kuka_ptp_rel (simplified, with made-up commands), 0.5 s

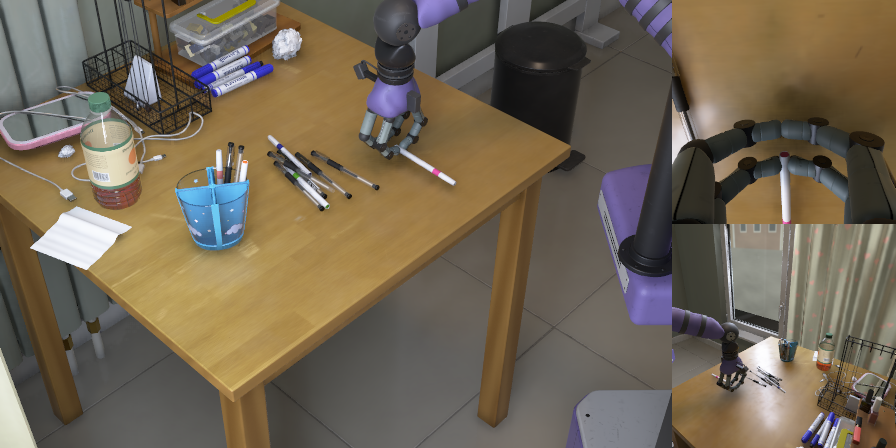R joints -37 57 60 89 125 -65 -26, 235 527 14, 2 2 -100, 71 -71 0, 0, tips 18 -8 130, 18 5 130, -18 10 130, -18 -10 130. Torso joints 397. Camera -1168 592 1049, 76 2 -65, 1 -100 -2

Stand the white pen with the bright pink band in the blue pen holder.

PTP_REL {A1 -4.76, A2 -6.98, A3 3.32, A4 -2.25, A5 -3.67, A6 0.54, A7 -0.55}
SET_thumb({thumb_x 0.0, thumb_y -1.5, thumb_z 0.8})
SET_index({index_x 0.0, index_y 1.7, index_z 0.8})
SET_middle({middle_x 0.0, middle_y 1.9, middle_z 1.2})
SET_ring({ring_x 0.0, ring_y -1.8, ring_z 1.0})
